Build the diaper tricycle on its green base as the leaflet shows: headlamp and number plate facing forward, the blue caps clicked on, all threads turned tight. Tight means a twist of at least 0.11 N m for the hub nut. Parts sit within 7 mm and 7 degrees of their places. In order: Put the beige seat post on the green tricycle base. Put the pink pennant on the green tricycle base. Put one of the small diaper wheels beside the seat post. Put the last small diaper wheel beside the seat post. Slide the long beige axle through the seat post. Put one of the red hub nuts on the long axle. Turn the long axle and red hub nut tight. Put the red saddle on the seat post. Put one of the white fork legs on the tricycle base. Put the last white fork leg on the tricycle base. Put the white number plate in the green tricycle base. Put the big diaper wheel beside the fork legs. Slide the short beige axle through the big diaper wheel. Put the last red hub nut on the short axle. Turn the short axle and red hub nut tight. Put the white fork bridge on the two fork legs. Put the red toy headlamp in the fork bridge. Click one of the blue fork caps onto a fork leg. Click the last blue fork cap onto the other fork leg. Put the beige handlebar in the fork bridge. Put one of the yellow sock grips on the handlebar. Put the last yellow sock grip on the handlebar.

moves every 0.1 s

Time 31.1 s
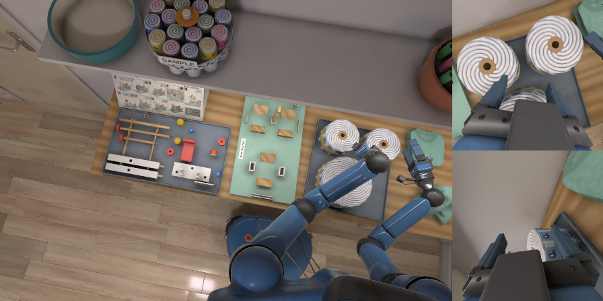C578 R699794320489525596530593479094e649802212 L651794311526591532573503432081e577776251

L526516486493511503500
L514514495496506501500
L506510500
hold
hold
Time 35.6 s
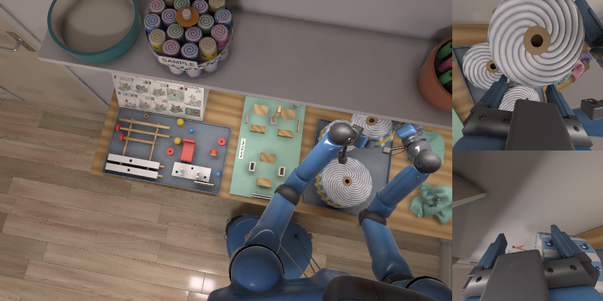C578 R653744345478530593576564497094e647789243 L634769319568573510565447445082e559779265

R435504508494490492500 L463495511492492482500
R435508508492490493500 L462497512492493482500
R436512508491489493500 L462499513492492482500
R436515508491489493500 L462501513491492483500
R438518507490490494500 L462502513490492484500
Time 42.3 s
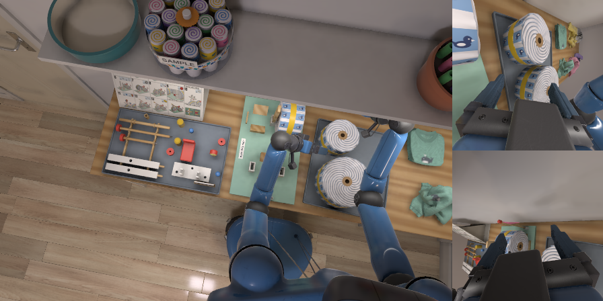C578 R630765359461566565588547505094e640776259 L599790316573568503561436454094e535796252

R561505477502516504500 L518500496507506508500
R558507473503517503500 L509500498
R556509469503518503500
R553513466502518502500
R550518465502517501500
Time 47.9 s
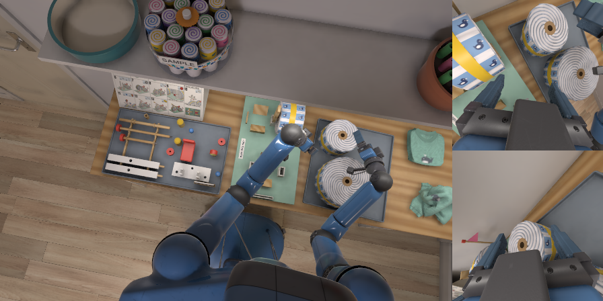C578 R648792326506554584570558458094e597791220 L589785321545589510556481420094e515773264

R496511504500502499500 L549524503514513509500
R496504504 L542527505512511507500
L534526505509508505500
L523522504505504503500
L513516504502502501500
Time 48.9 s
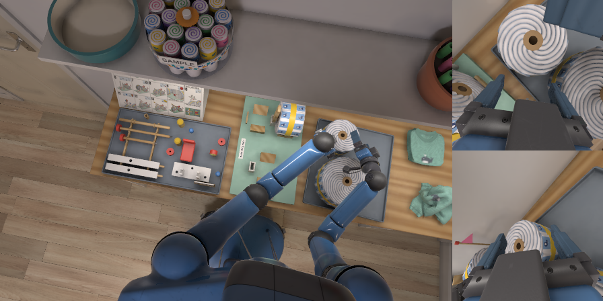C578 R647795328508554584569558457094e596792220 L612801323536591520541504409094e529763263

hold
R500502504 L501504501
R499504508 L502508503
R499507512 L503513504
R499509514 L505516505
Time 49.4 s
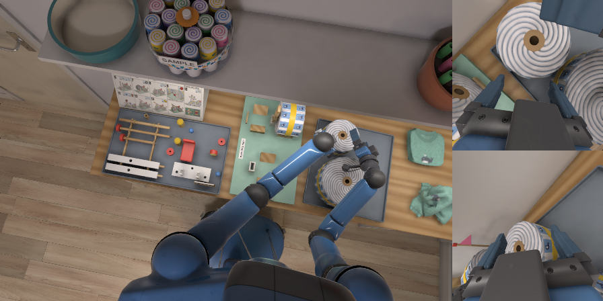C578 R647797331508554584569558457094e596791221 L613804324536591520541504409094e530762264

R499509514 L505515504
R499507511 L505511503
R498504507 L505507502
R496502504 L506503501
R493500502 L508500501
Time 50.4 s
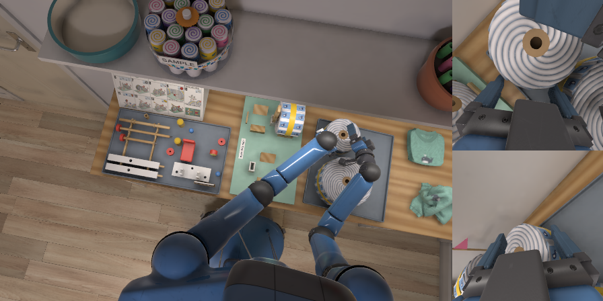C578 R646798337511553584571555457094e596790224 L616808326533592520542504409094e533757266

R488478499 L506472500501500496500
R484466500499498504500 L504460500
R479457501499497502500 L499453501499499495500
R473453503499496501500 L494449502498498493500
R466453505499496499500 L488451503498497491500
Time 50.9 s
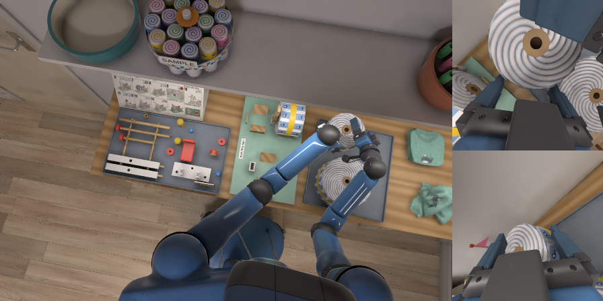C578 R642779338511552584575552458094e599788230 L612790327535592518544501410094e532758267

R460454507499494497500 L483454504497496489500
R453456507499493494500 L478458504496494486500
R449459507499491492500 L475463503496493484500
R445462507500490490500 L474467503496492482500
R443466506500490488500 L473470502495492480500
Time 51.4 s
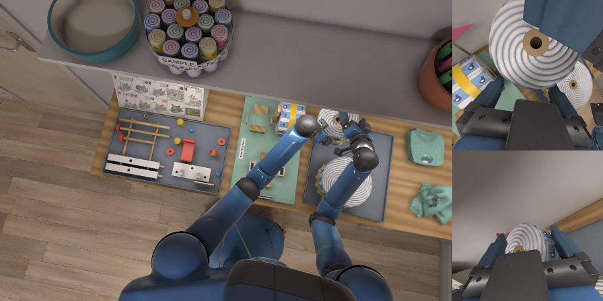C578 R621755342512549586589534469094e596784241 L596771328552584515552483416094e520765270

R442471503499489487500 L473474501495492479500
R441475501499488486500 L473477500495492478500
R440481500499488486500 L473481498495492478500
R440487498498488486500 L471484497494492478500
R439493496496488486500 L470487496493493478500
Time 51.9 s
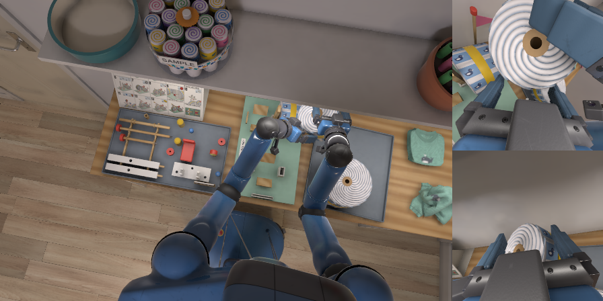C578 R594741345510545589599501488094e584781248 L578763327576564515552455427094e502778266

R438499494495489487500 L468490495492493478500
R436505493493489488500 L465494493490493479500
R435512492491489488500 L462497493489494480500
R436518491490489490500 L461500493489494481500
R437523491488489491500 L460503493487493482500
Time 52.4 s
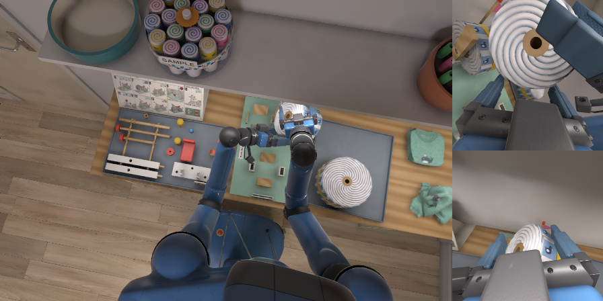C578 R563742344506550586596472510094e569780250 L556764321591538513539426444094e484789252

R438527491486490493500 L459506493486493484500
R440531491485490495500 L459509495486494486500
R442535493483490496500 L460511498484494488500
R444537496482490497500 L461512502483493489500
R448539500481490499500 L464512507482492490500
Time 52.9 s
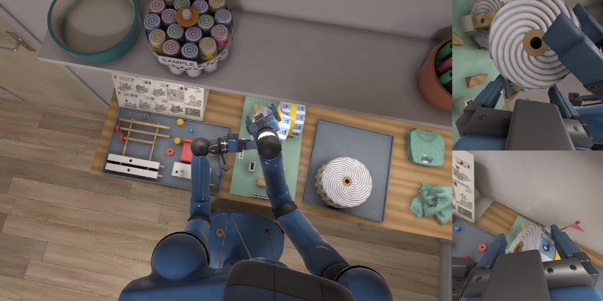C578 R533756343498569573586464536094e557775252 L533772316597521512524407473094e475793237

R454538505480490500500 L469512514481491491500
R465536514479490501500 L479510525481491492500
R477533522479491502500 L490508536482491493500
R495526530481492502500 L506504545484491494500
R508520534485494502500 L518502551488491495500
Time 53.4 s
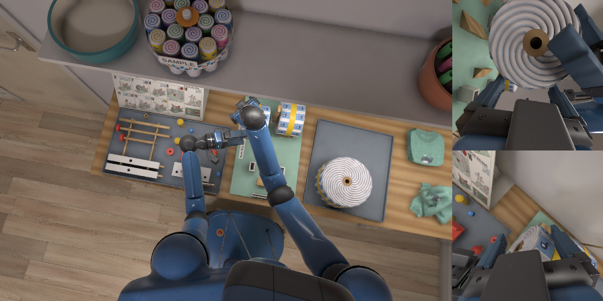C578 R519772357488587547575477562094e553761266 L524779328598514517513401509094e473792241

R517519531489497502500 L525505549492492496500
R519520524491498501500 L525509542495494497500
R513520512 L518512530497495498500
R506519501 L509512519499495499500
R501517494 L503510512
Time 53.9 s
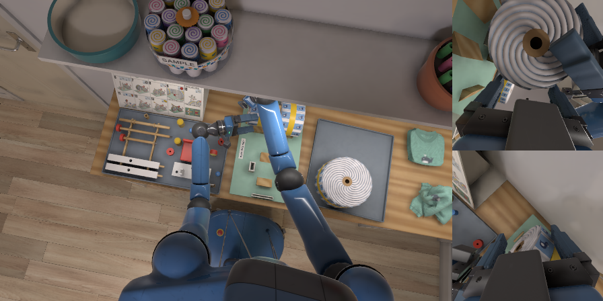C578 R528782373485591539570482569094e558750276 L534786343597512519508402518094e475789252

R499512491 L501506509
R498508491 L501502509
L501499509
hold
hold
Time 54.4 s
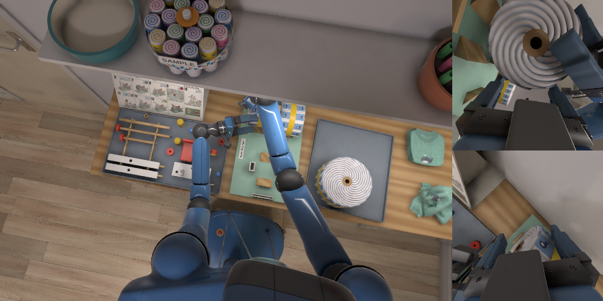C578 R528784373485591539570482569094e559751276 L534789344597512520508402518094e475789252

hold
R499502489496505500500 L499495506500499499500
R500502488495507499500 L499495505500501498500
R499504489 L499497506
R498506490496504500500 L500499508
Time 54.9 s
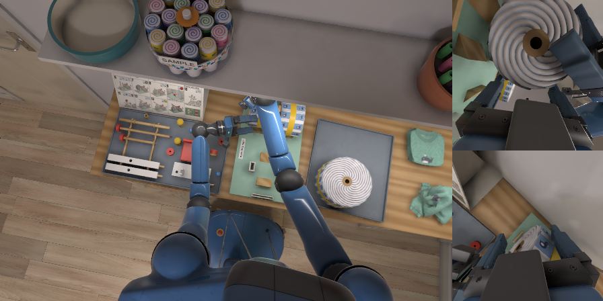C578 R528784372487591539572482566094e558751275 L533789343598510516507402518094e475789254

R498508491 L501501508
R497510490 L501503508
R497512490 L501505508
R497513490 L501507508
R499514490 L502508508
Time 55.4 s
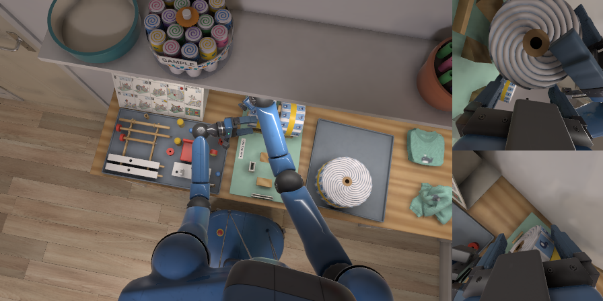C578 R529788372488591539573481566094e558753275 L533792343598510516507402518094e475789253

R500515490 L503508508
R500515490 L504508508
R500514490 L504508508
R499515490 L502508508
R498515490 L501508508
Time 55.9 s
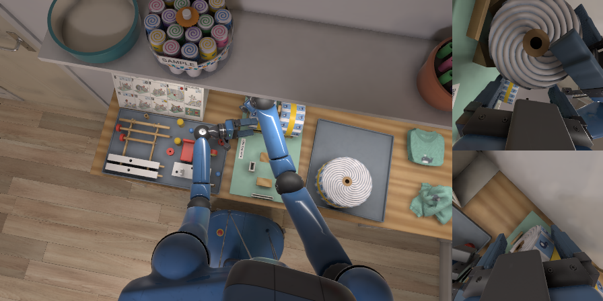C578 R530795372487591539573481566094e559754273 L535799343598510516507402517094e475789253

R497513490 L500506508
R497511491 L500504508
R497508491 L500501508
L501499508
R497504490
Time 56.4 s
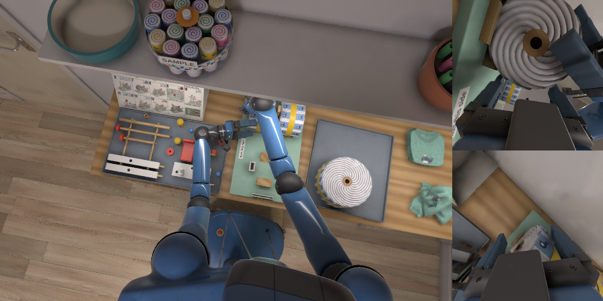C578 R529798372488591539573482566094e559755273 L534802343598510516507402518094e475789253

hold
hold
R499503495 L500497504
R500502499 L499498500
R500501501 L499498498
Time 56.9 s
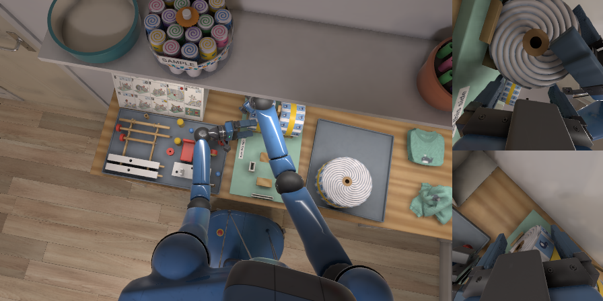C578 R529798373488592538573483566094e559754274 L534802342598510518507402518094e475789252

R500499501 L498498497
R501495500 L495499496
R502491497 L490499496
R502485494 L484498496
R502481493 L479497496
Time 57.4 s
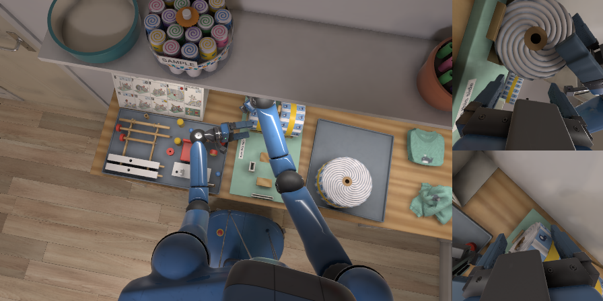C578 R530794371488592537574484565094e559753274 L529802341598510519507402518094e474790250

R500474493499498501500 L474495498498498503500
R498470493498494504460 L467493501496494507460
R505468492497488508460 L457494506492488515460
R517469490496482512460 L446496509489482523460
R533474487498478517500 L439500509487479526500
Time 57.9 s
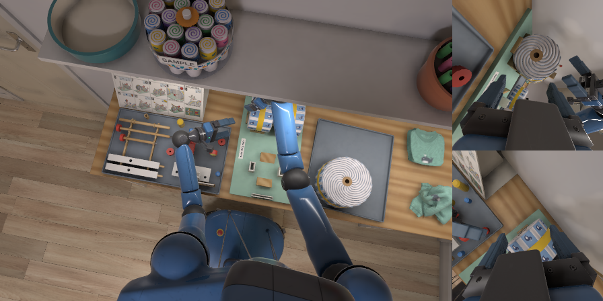C578 R534778367468591528560497580083e565752276 L505799343585538535526410535080e470791245

R546480485502477519460 L435505507486478527460
R554484485507478520500 L432508506486478528460
R555485485512479521500 L431509505486478528470
R555486486518481521500 L429510504485479527500
R555486486522483520500 L429511504485479527500
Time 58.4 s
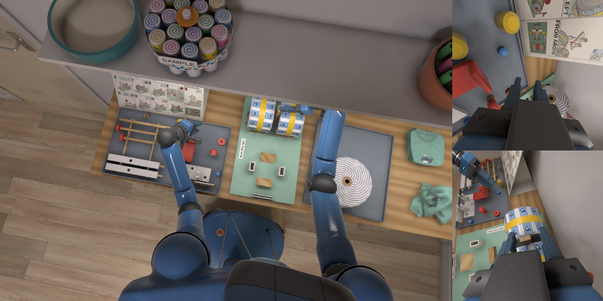C578 R563769359428565525526492596050e591760272 L467804345537582544542443570028e467790249

R556487487526485519500 L428511503485479527500
R555489487528487519500 L429510501485480528500
R550494488527491516500 L429510500484480528500
R543499489523494512500 L431511498484481528500
R528504492517496508500 L439513493486483526500
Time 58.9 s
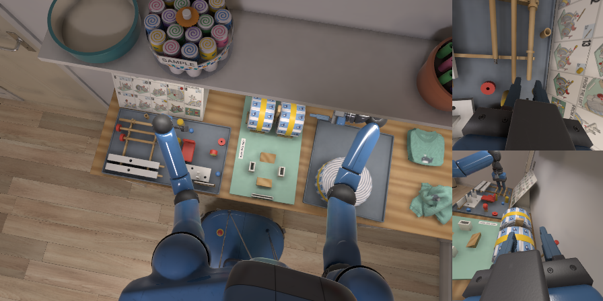C578 R590766352409528531516454587050e609764263 L429810345478595521529486595028e463785261

R514506496511498504500 L449514490489486522500
R505504498505500502500 L465514492493491514500
L480513495496495508500
L492508498
L499503499
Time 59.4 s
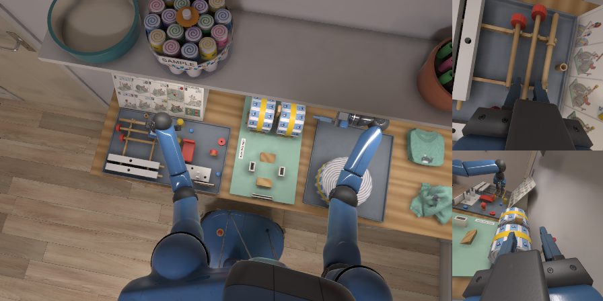C578 R592767352408523533517448584050e611765262 L416816342459591508518499598028e462783263

hold
hold
hold
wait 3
R499499500
hold
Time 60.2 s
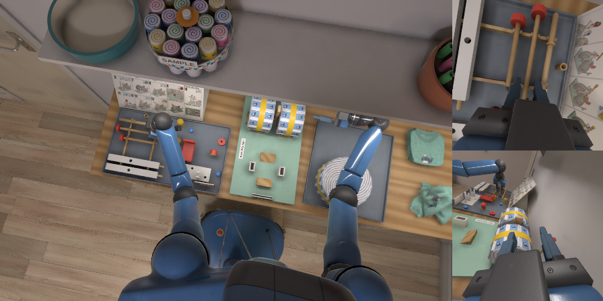C578 R592767352408523532517448584050e611765262 L416816342458591508518499598028e462783263

hold
hold
L496507501499500500500
L493515502
L491519502
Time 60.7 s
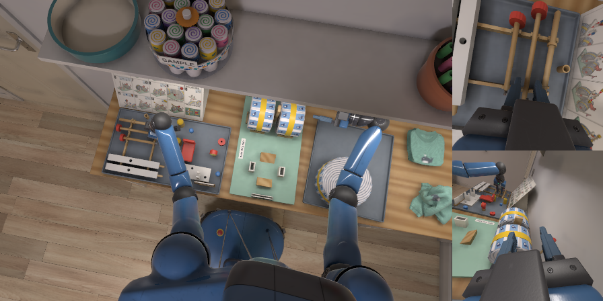C578 R592767352408523532517448584050e611765262 L414820342458591507518500598028e462783263

L491519501
L494513501
L497507500500500500472
hold
hold
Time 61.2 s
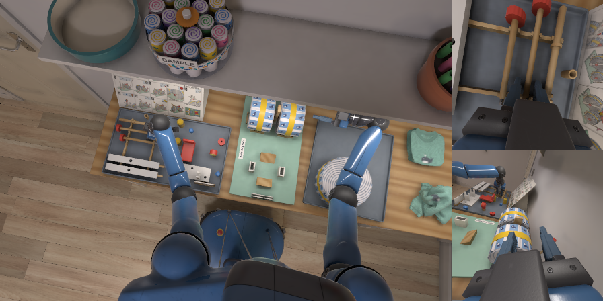C578 R592767352408523532517448584050e611765262 L411825342458591507518501598028e461783263

hold
L500500500
hold
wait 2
L500499500
L500496500
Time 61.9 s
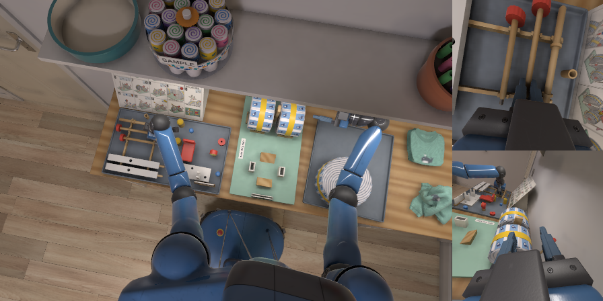C578 R592767352408523532517448584050e611765262 L411825343458591507518501598011e461783263

L500492500
L500487500
L501481500500500499500
L506475500501501498500
L513470501503502495500
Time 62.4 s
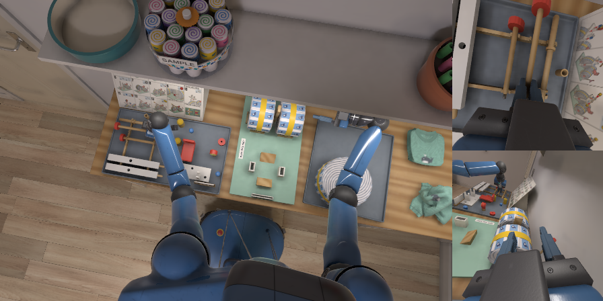C578 R592767352408523532517448584050e611765262 L413817343460591508519500598011e460782264

L529467502508504489500
L544465503512505482500
L554466503514506477500
L558466504516506474500
L559465504516506471500
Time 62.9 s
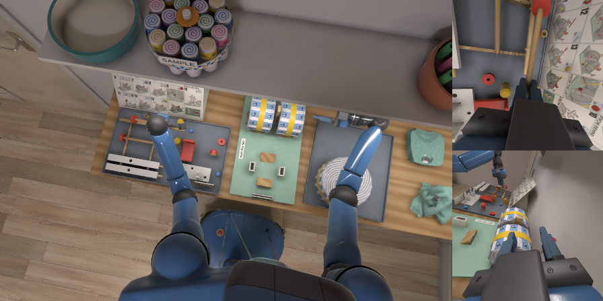C578 R592767352408523532517448584050e611765262 L436798345494595532523470593011e461784261

L559463503516506469500
L559462503515507468500
L559460502513507468500
L559459501511508467500
L559459499509509466500
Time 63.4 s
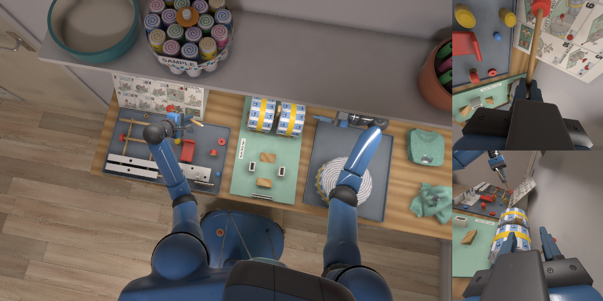C578 R592767352408523532517448584050e611765262 L465779346543575551509441580011e461786257

L559458498506509465500
L559458498503510464500
L558460497500511464500
L558461497497512464500
L558463497494513465500
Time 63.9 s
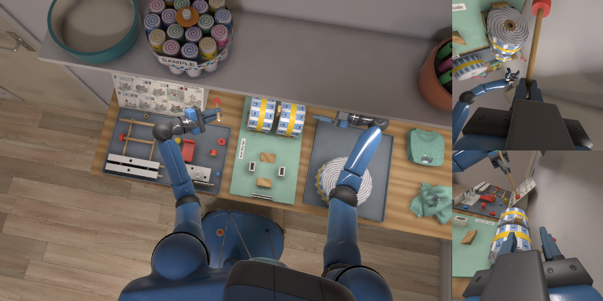C578 R592767352408523532517448584050e611765262 L497758345586528542482438577011e465787257

L557466497492514465500
L556472498489514466500
L556478500486514467500
L557487503485514469500
L557496506484513471500
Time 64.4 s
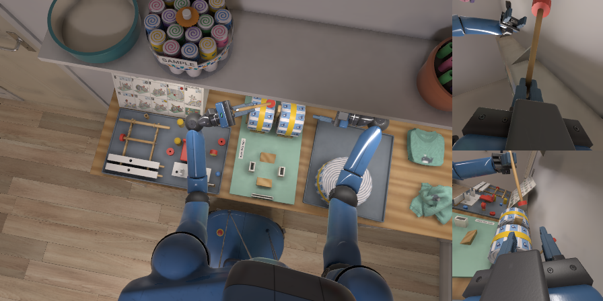C578 R592767352408523533517448584050e611765262 L531742344594469515476473593011e475786260

L551504508486510477500
L543509508490507484500
L532507506494503491500
L521504503497501496500
L510501501
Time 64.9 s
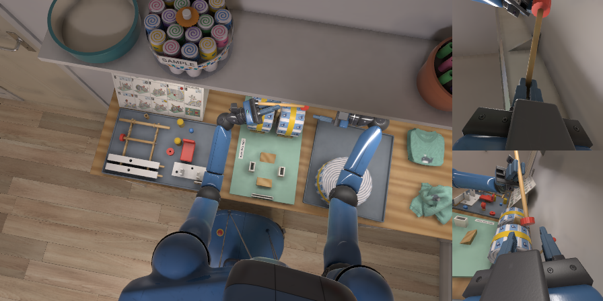C578 R592767352408523532517448584050e611765262 L552744348584447512483495598011e485783263

hold
hold
hold
hold
R493502504500499499500
R486503508
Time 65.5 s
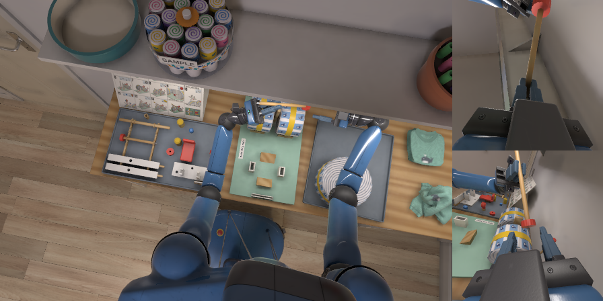C578 R591767352408524532516448584050e610764262 L553744348584447512483495598011e485783264

R482504509
R481504507
R486504504
R493502502
R498500501
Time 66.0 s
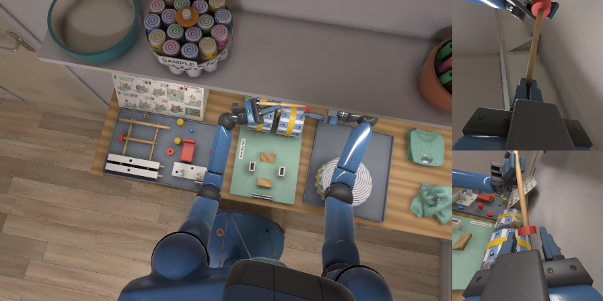C578 R583769356408524532515448584050e607764264 L553745348584447512483495598011e485783264

hold
hold
R500500499499500500460
R500500499499500500460
R500499500500500500460
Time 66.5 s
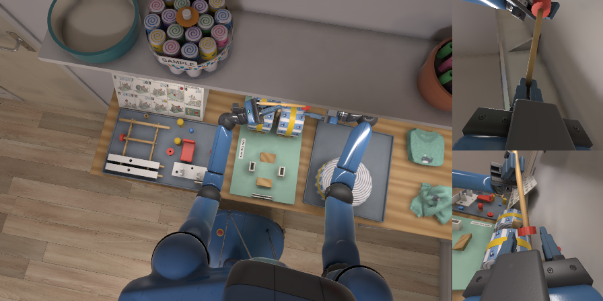C578 R583770356408524531516449585050e607764264 L553745348584447512483495598011e485783264

R500499500
R500499500500500500461
hold
L500500499500500500518
hold
hold
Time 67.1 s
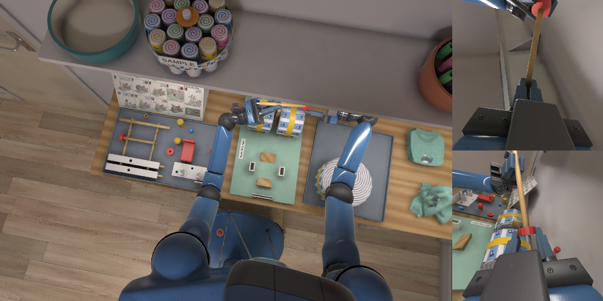C578 R583769356408524531515449585034e607764264 L553745348584447512483495598011e485783263

hold
hold
L500499500
hold
R500500499
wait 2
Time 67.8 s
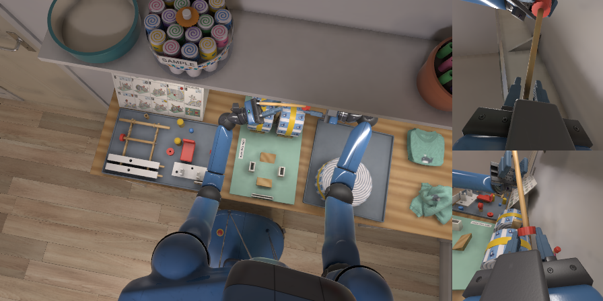C578 R583769356408524531516449585034e607764264 L553744348584447512483495598029e485783264

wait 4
L499500499
hold
hold
hold
L496502499
L492505499
L486508498
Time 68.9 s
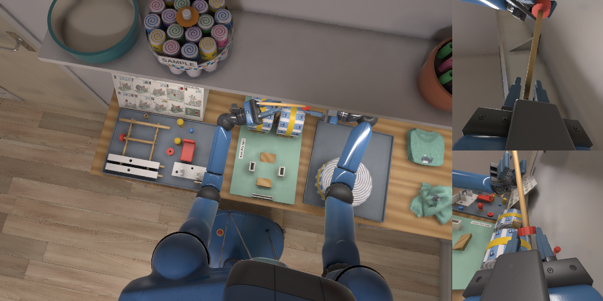C578 R583769356408524531516449585034e607764264 L551746348584447512483495598029e484784263

L480511497
R503501499 L474514493505497504500
R508503497 L468517490512492509523
R516507494501501499500 L462520486519488515500
R525511490502503498500 L457522484524486520500
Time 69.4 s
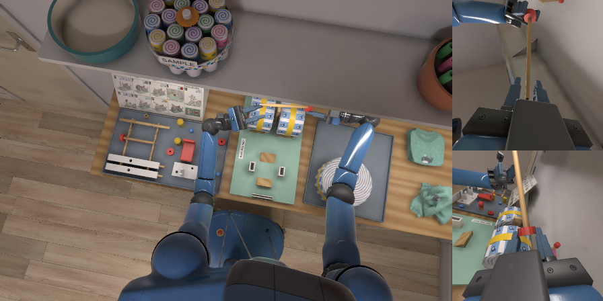C578 R587771355409525532516448584034e608764263 L535754343589456513474476594035e477788256

R538515487503505496500 L455523484527486523500
R549519486504506495500 L455524484528487524500
R554519486505506495500 L455525486528488525500
R556518488505507495500 L455525487527490527500
R557516489504508494500 L453525488526492528500
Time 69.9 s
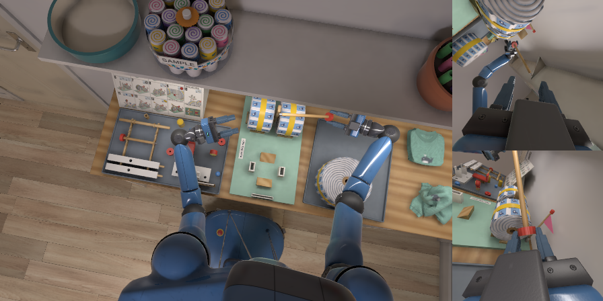C578 R613781348415529544520440578034e618766256 L510768335597492523479423561052e470791246

R558514489504508493500 L452526489525493529500
R558512490504508491500 L451527489525495530500
R559511490503509490500 L451527489524497531500
R559513489503510487500 L450527490523499532500
R558517490503511484500 L449526490521500533500
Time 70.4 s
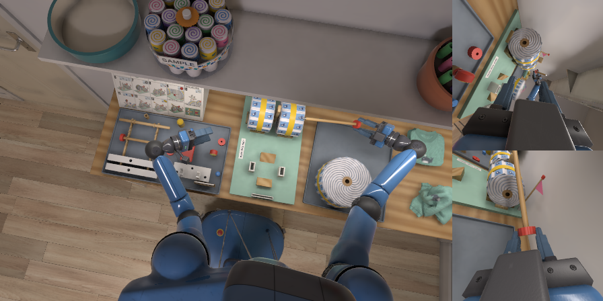C578 R646788342430539559520431570034e630762251 L484783329587532536526406519052e465792240

R550528493502511482500 L448527490520501535500
R538538496502511481500 L448527490518502536500
R515538501501509486500 L447528490515503536500
R496530505501505492500 L447528490513503537500
R487518506501502496500 L449530490510504538500
